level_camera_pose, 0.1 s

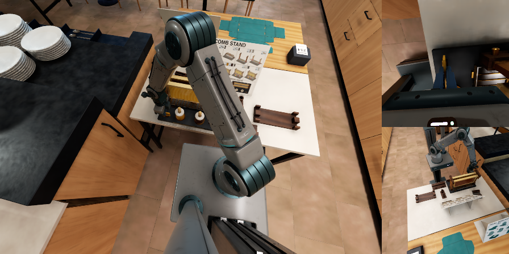R -157 742 423, 0 100 0, 22 0 98, 4. Base. Head 8 66. Camera 1600, 0 91 41, 100 0 0
R461685356500600500522500598004 B500500500 E500500

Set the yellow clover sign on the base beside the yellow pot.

R461685356500600500522500598022 E499499
